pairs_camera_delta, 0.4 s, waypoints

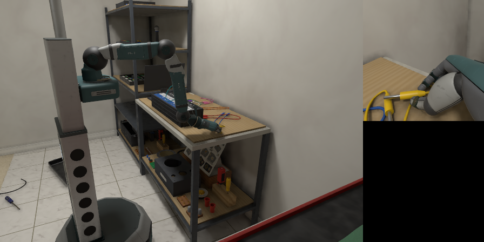R 210 54 1393, 53 36 77, 77 19 -61, 6, tips 18 31 124, 16 60 125, 7 44 65. Base. Camera 1339, 0 -94 -35

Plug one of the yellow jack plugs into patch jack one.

position x=+3 y=-4 z=+9 rotation rx=-0.1 ry=-1.1 rz=+0.1 grip=+2 thumb thumb_x=-2 thumb_y=-3 thumb_z=+0 index index_x=+0 index_y=+5 index_z=+0 middle middle_x=+0 middle_y=-2 middle_z=+6
